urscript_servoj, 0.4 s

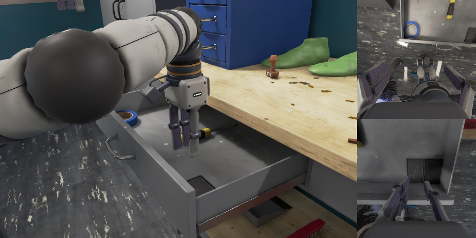R joints 147 53 66 96 -72 -90 43, 450 -288 859, 1 0 -100, -7 -100 0, 35. L joints 170 22 76 68 -45 -115 50, 383 136 1110, 0 0 -100, 0 -100 0, 120. Torso joints 359. Camera 154 -714 1152, 50 76 -41, 83 -56 -5
servoj([2.5712, 0.9257, 1.1492, 1.6753, -1.2487, -1.5660, 0.7544]) # right
rq_move(182) # right
servoj([2.9591, 0.3844, 1.3316, 1.1907, -0.7830, -2.0090, 0.8810]) # left
rq_move(0) # left
set_torso([0.359])

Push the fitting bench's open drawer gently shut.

servoj([2.7135, 1.2344, 1.2277, 2.0510, -1.3198, -1.6806, 0.8943]) # right
servoj([2.9586, 0.3860, 1.3314, 1.1932, -0.7834, -2.0075, 0.8815]) # left
